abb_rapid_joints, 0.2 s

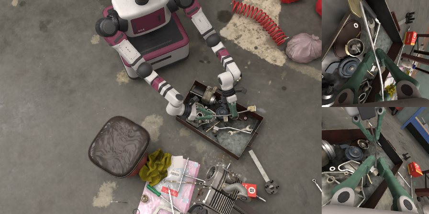R joints 50 -13 40 55 -42 92, 607 123 121, 44 81 -39, 89 -32 33, 6. L joints 33 22 61 -157 52 89, 641 251 99, 68 -2 -73, 73 2 68, 6. Torso joints 22. Camera 1215 -266 2072, -36 8 -93, 38 92 -7
T_ROB_R: MoveAbsJ [50.2,-13.3,39.8,55.2,-42.5,91.5], vmax, fine, tool0;
T_ROB_R: g_MoveTo 5.7;
T_ROB_L: MoveAbsJ [33.4,21.7,61.2,-156.7,52.2,89.0], vmax, fine, tool0;
T_ROB_L: g_MoveTo 5.7;
Set_torso [22.1];

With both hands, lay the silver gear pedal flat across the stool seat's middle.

T_ROB_R: MoveAbsJ [49.1,-12.8,41.9,57.9,-45.0,84.5], vmax, fine, tool0;
T_ROB_R: g_MoveTo 0.0;
T_ROB_L: MoveAbsJ [28.6,21.8,67.7,-157.4,49.3,94.3], vmax, fine, tool0;
T_ROB_L: g_MoveTo 0.0;
